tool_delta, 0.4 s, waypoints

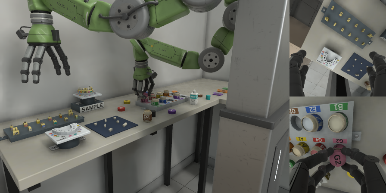R 0 241 964, 8 96 26, -70 24 -67, 13, tips 19 -15 146, 18 15 146, -18 15 146, -18 -15 146. L -302 96 623, 1 100 0, 23 0 97, 126, tips 18 74 147, 18 -74 147, -18 -74 147, -18 74 147. Base. Camera 304, 0 26 97, 100 -1 0

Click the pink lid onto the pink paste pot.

R499496490488506500487t500506497i500491496m500491497r500509497 L500500500500500500500 B500500500
